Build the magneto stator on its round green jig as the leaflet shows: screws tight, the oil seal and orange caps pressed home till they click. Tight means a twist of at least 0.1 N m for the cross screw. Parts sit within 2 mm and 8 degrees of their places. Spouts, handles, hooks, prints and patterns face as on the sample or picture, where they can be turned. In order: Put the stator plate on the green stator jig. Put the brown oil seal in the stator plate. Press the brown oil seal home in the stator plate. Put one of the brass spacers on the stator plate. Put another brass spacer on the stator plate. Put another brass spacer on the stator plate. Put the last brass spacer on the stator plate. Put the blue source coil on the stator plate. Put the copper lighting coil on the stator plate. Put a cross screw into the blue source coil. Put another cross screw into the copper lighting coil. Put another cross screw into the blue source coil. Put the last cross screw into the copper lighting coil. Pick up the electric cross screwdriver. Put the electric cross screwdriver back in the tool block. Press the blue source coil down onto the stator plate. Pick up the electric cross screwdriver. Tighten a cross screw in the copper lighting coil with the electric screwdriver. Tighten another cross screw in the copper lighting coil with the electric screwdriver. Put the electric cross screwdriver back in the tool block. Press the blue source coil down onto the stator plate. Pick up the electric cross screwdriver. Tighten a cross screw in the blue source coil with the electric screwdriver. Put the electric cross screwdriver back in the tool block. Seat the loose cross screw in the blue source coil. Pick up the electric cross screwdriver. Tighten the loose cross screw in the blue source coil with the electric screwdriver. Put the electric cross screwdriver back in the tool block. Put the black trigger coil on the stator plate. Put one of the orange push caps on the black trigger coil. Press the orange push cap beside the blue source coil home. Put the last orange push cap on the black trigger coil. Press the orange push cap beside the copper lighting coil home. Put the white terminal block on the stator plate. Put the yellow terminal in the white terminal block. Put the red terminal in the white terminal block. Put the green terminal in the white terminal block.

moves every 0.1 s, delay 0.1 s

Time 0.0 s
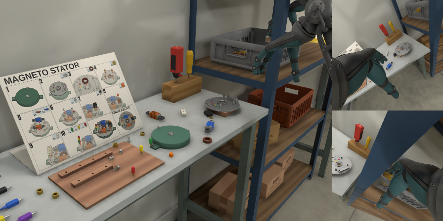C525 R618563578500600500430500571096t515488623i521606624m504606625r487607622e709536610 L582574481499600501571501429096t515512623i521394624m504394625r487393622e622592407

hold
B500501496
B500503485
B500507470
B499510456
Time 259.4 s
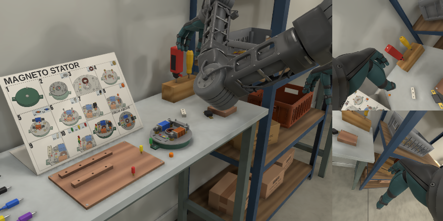C525 R634606517500600500474500597096t515488623i521606624m504606625r487607622e725544525 L520572546485599499551507414061t515491625i521415626m504415625r487414622e532575448

L490500509510497485500
L491500509510498484500
L491500508510498484500
L491500508509498485500
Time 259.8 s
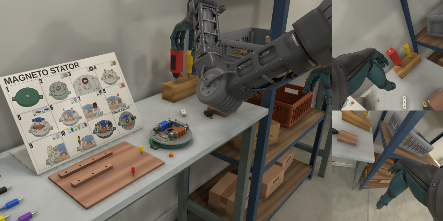C525 R634606517500600500474500597096t515488623i521606624m504606625r487607622e725544525 L516572550508599514555507417061t515491625i521415626m504415625r487414622e534577448

L490501508509498485500
L491501509510497484500
L491501508510497484500
L491501508510498485500
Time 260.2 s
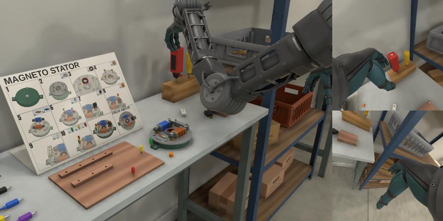C525 R634606517500600500474500597096t515488623i521606624m504606625r487607622e725544525 L513572554530591528560505420061t515491625i521415626m504415625r487414622e537580449

L491502508510498486500
L491502509511497486500
L492502509512497486500
L492502508512498486500
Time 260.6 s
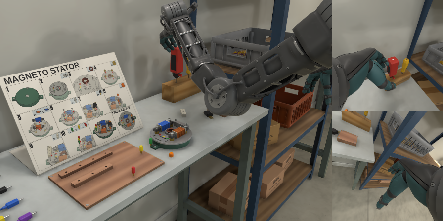C525 R634606517500600500474500597096t515488623i521606624m504606625r487607622e725544525 L510572558547577542563504423061t515491625i521415626m504415625r487414622e541582450

L492502508512498486500
L492502509512497486500
L492503509512497486500
L492503509512498486500
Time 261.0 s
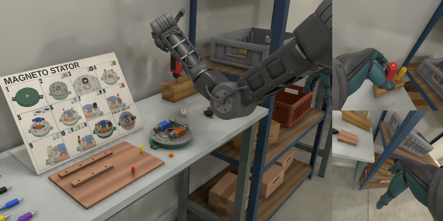C525 R634606517500600500474500597096t515488623i521606624m504606625r487607622e725544525 L507572562560557556567503426061t515491625i521415626m504415625r487414622e545585452

L492503509512498487500
L493505509512497487500
L493507509512497486500
L493511509512498486500
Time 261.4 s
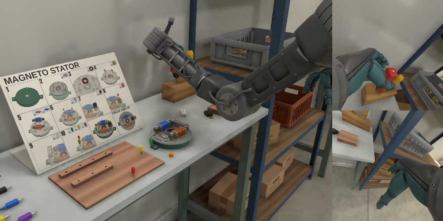C525 R634606517500600500474500597096t515488623i521606624m504606625r487607622e725544525 L504573566567533567570503429061t515491625i521415626m504415625r487414622e549586455

L493516510511498487500
L494522508509498489500
L497527504506499493500
L499528501
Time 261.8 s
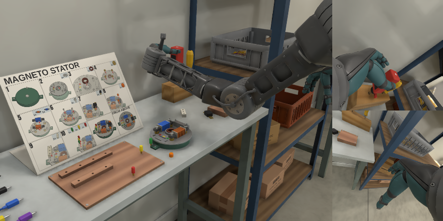C525 R634606517500600500474500597096t515488623i521606624m504606625r487607622e725544525 L501580570569511572572501431061t515491625i521415626m504415625r487414622e552585459

L500526500
L500521500
L500511500
hold
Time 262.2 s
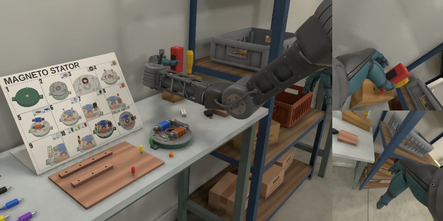C525 R634606517500600500474500597096t515488623i521606624m504606625r487607622e725544525 L501590570569509572572501431061t515491625i521415626m504415625r487414622e553585459

hold
hold
hold
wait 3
L505501506
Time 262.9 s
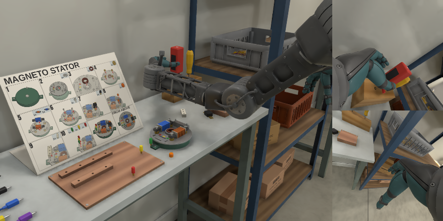C525 R634606517500600500474500597096t515488623i521606624m504606625r487607622e725544525 L501590570569509572572501431061t515491625i521415626m504415625r487414622e553585459

L511501511
L513501513500500499500
L512501511
L509500509
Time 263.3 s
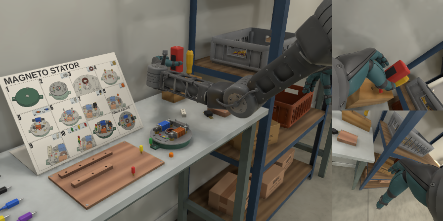C525 R634606517500600500474500597096t515488623i521606624m504606625r487607622e725544525 L505591574569509572572500431061t515491625i521415626m504415625r487414622e555585461

L506499507
L503500504
hold
hold
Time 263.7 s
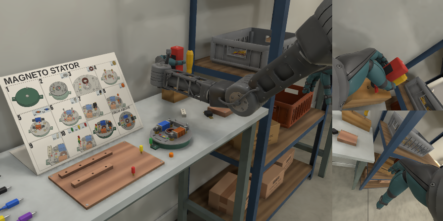C525 R634606517500600500474500597096t515488623i521606624m504606625r487607622e725544525 L507591577569509572572500431061t515491625i521415626m504415625r487414622e556584462

hold
Lt500497500i500504500m500505500r500505500
hold
Li500504500m500505500r500505500
Lt500497500i500505500m500505500r500505500
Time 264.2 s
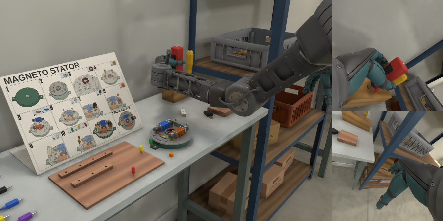C525 R634606517500600500474500597096t515488623i521606624m504606625r487607622e725544525 L508591577569509572572500431055t515489625i521419626m504419625r487419622e556584462

Lt500496500i500505500m500505500r500505500
Li500505500m500505500r500505500
Lt500496500i500506500m500505500r500505500
Lt500495500i500506500m500505500r500505500
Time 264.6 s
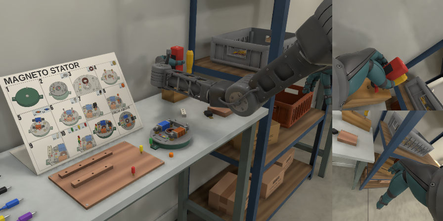C525 R634606517500600500474500597096t515488623i521606624m504606625r487607622e725544525 L508591577569509572572500431046t515485625i521424626m504425625r488425622e556584462

Li500506500m500501500r500505500
Lt500495500i500501500r500505500
Lt501490498i500506499m500503499r500501500
L501500500t502473493i500515496m500509498r500504499
